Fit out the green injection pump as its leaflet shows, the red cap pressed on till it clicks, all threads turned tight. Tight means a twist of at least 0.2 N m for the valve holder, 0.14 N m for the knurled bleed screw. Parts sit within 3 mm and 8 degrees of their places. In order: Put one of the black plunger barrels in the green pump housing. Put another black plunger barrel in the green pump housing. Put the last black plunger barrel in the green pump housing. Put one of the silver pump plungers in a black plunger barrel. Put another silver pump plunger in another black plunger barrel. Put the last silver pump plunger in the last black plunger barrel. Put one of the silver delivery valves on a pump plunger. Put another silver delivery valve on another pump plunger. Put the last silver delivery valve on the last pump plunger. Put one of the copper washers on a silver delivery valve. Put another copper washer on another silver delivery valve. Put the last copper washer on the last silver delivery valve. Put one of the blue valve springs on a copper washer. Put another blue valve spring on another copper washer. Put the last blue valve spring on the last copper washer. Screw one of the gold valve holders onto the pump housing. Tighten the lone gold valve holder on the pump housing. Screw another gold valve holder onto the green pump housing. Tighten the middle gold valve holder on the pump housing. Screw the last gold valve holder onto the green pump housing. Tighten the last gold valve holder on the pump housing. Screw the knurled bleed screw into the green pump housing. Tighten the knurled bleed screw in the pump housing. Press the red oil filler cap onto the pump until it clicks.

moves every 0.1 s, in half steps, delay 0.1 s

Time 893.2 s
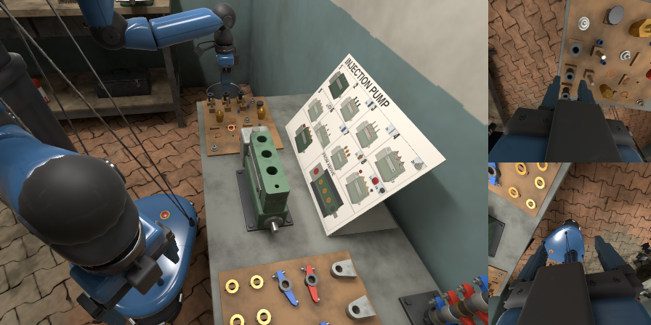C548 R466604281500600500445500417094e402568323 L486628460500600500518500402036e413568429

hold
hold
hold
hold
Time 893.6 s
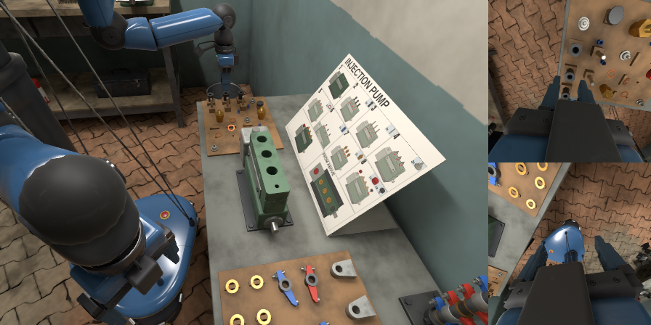C548 R466604281500600500445500417094e402568323 L486628460500600500518500402036e413568429

hold
hold
L500510500
L500522500
L500528500
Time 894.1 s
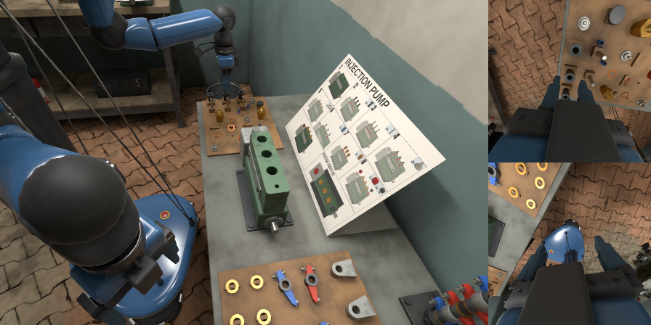C548 R466604281500600500445500417094e402568323 L486630460500600500518500402036e413568429

L498528499
L500524500
L500518500
L500510500
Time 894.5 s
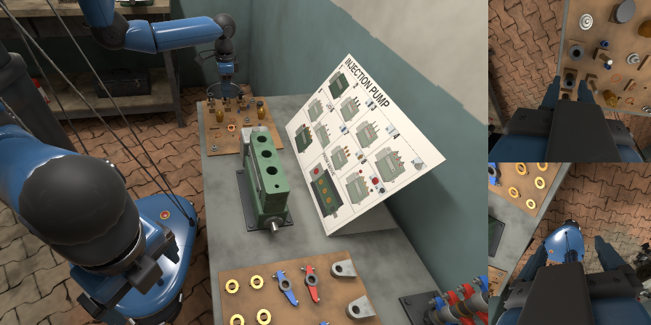C548 R466604281500600500445500417094e402568323 L486636460500600500518500402036e413568429

hold
hold
L500498500498500499483
hold
hold
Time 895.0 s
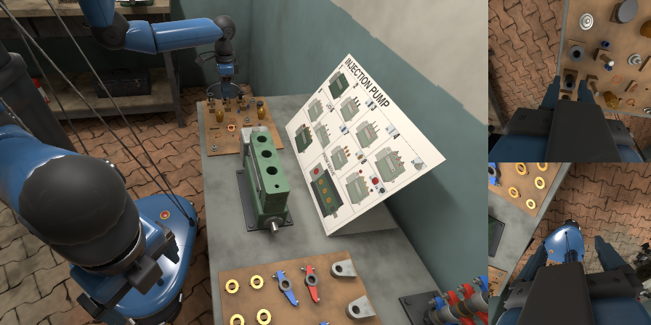C548 R466604281500600500445500417094e402568323 L486636460500600499518499402036e413568429

hold
hold
hold
hold
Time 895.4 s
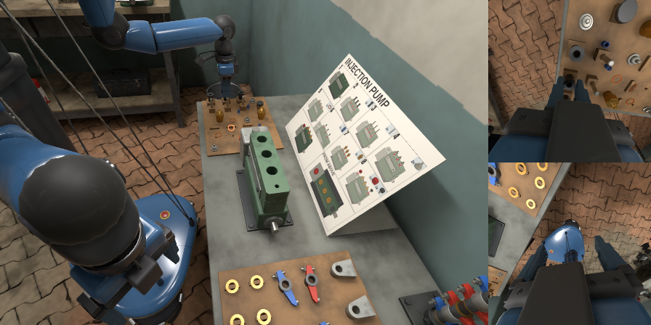C548 R466604281500600500445500417094e402568323 L486636460500600500518500402024e413568429

L500500500500500500495
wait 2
L500482500
R500500500 L499460496
L505440481
L510428461
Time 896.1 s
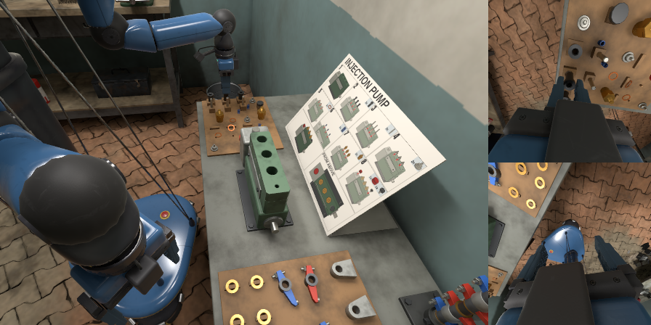C548 R466604281500600500445500417094e402568323 L487626457500600500518500402024e412568428

L517432436
L522444416
L527456408
L528464404
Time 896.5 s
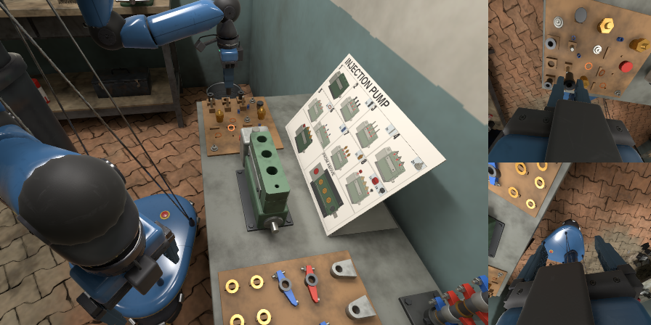C548 R466604281500600500445500417094e402568323 L491615442500600500518500402024e413568428

L528466399
L528466399
L528468399499500497500
L528468399
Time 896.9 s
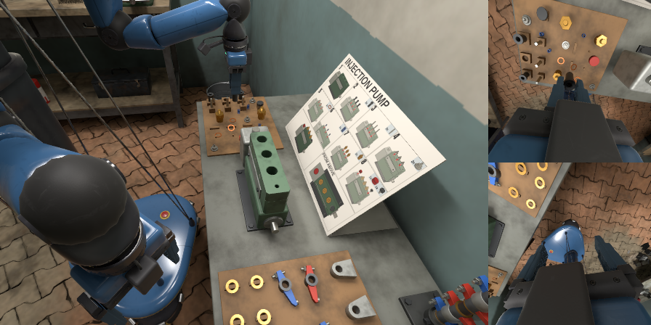C548 R466604281500600500445500417094e402568323 L497608420501600500518500402024e419568428

L528468398497500497500
L530468398498500495500
L530468400498500495500
L530466400495500496500
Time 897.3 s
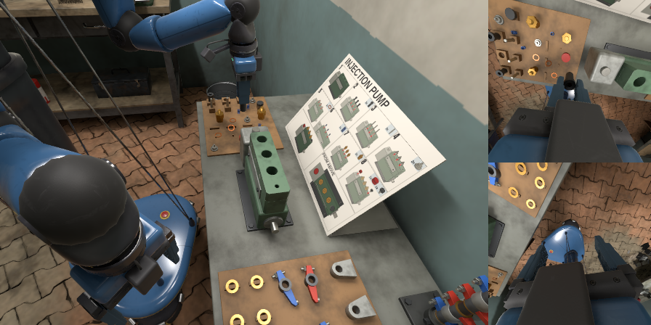C548 R466604281500600500445500417094e402568323 L503601398504600500518499402024e429567423

L528468398
L528470398
L528480398
L529490396499500502500
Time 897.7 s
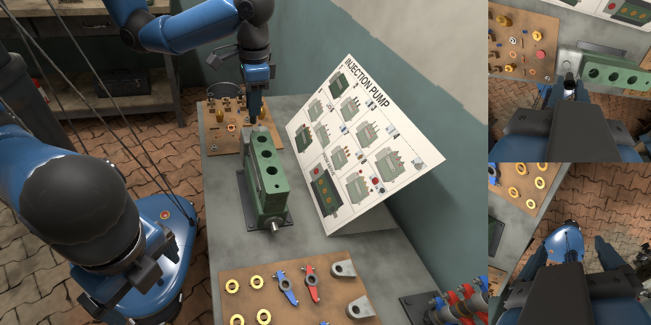C548 R466604281500600500445500417094e402568323 L510595376505600498518498402024e440562413

L527496395501502504500
L526498397501502504500
L526498403501500503500
L524498411501500503500
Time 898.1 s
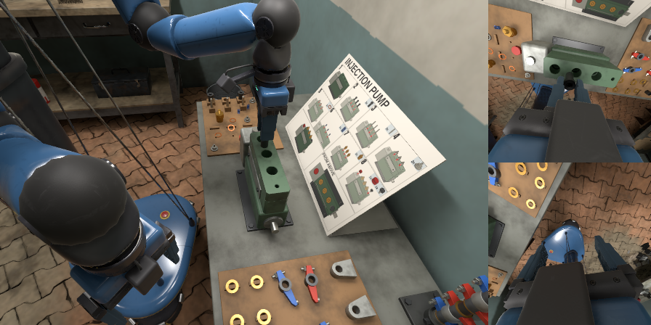C548 R466604281500600500445500417094e402568323 L516595353501600500517500401024e452554399

L518498432499500502500
L512498455
L506498479
hold
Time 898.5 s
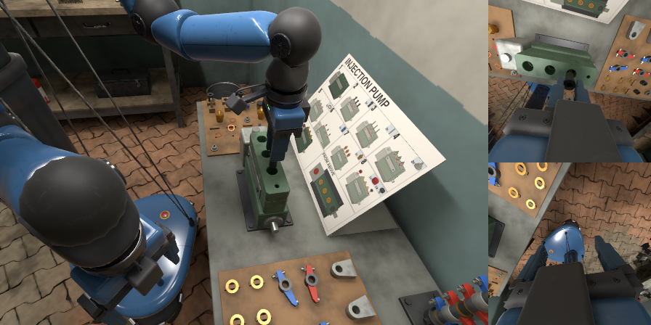C548 R466605280500600500445500417094e402568323 L518595342500600500517500401024e457548392

hold
hold
L498510499
L497520497
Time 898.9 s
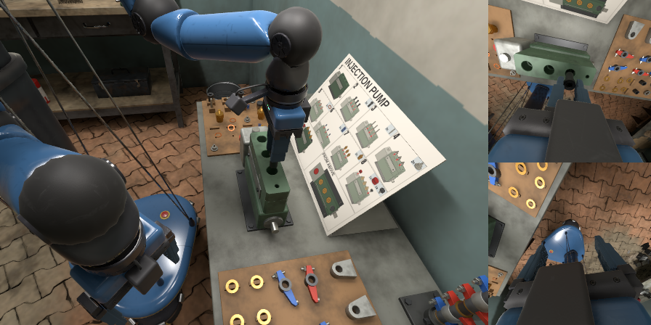C548 R466604281500600500445500417094e402568323 L518596343500600500517500401024e456548392

L497526497
L498526499
L500528500
L500526500
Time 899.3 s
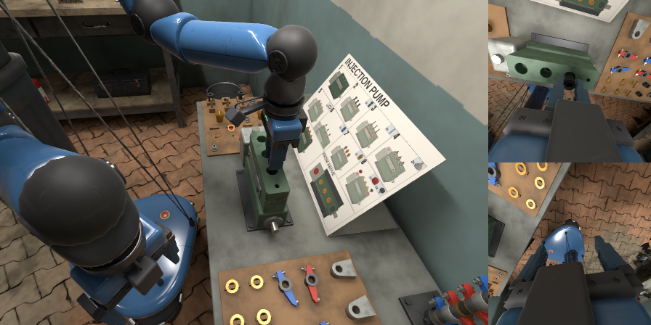C548 R466604281500600500445500417094e402568323 L518602342500600500517500401024e456548392

L500524500
L500522500
L497514501
hold
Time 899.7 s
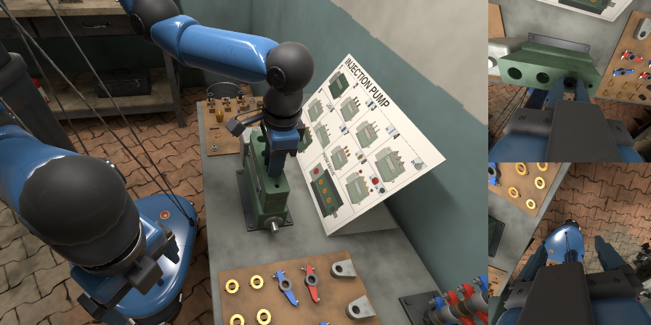C548 R466604281500600500445500417094e402568323 L518606342500600500517500401024e456549393

hold
L500498500
L500498500500500500510
L500498500500500500507
hold
L500500500
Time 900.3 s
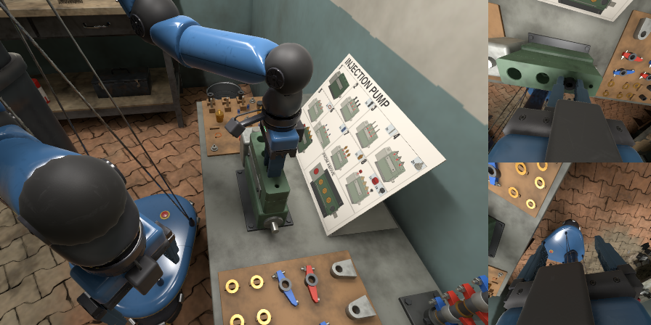C548 R466604281500600500445500417094e402568323 L518606342500600500517500401034e456549393

hold
hold
hold
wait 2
L499486510
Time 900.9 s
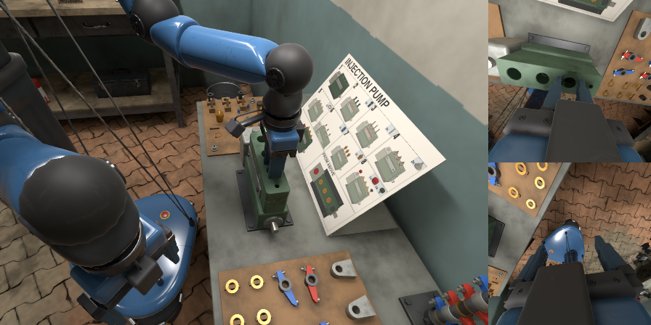C548 R466604281500600500445500417094e402568323 L518606342500600500517500401031e456549393

L496474524500500500505
L492480552
L488494581
L485502601
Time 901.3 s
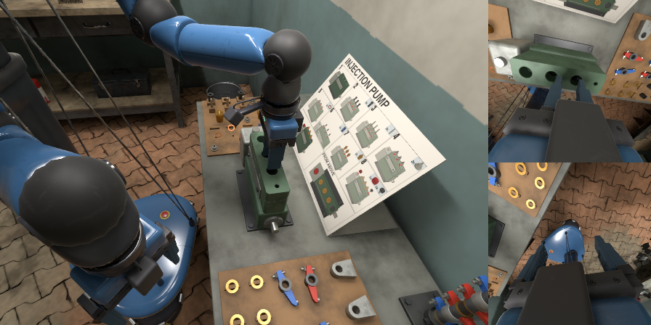C548 R466605280500600500445500417094e402568323 L516603353501600499517499401036e452554400

L486502610
L486504610502500501500
L484506609
L484512609
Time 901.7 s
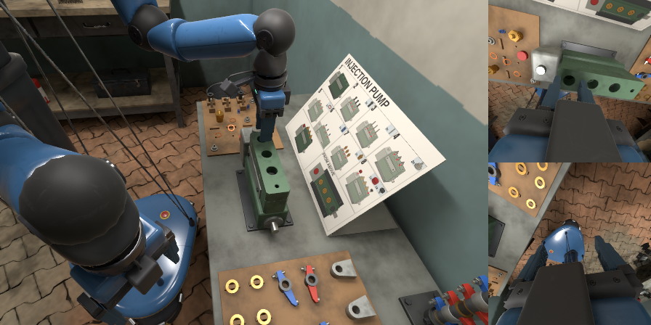C548 R466604281500600500445500417094e402568323 L513603374500600499517499401036e443561412

L485518607
L485526607
L486530605
L486532605
